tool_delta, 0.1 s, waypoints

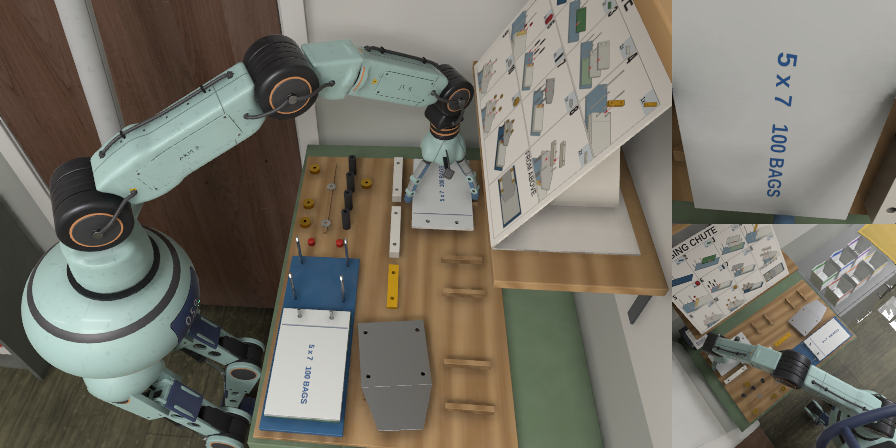R 177 903 880, 2 100 0, -86 1 51, 142, tips 0 -82 146, 72 42 146, -70 40 146. Base. Camera 932, -5 76 65, 100 6 0

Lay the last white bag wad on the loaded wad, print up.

R500500500501500500495t500503501i494496502m507496503 B501500500
